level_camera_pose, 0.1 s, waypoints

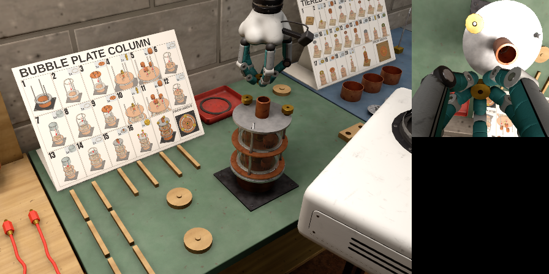R 121 416 780, 0 100 1, -98 0 17, 21, tips 0 -18 147, 18 -5 147, 10 15 146, -11 15 146, -17 -6 147. Base. Camera 679, 0 60 80, 100 0 0
R530604445500600501402500517021t500500500i500500500m500500500r500500500l500500500 B500500500

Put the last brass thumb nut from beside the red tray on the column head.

R527599433500600500401500488006t500506497i491503495m494492496r506493496l509503495
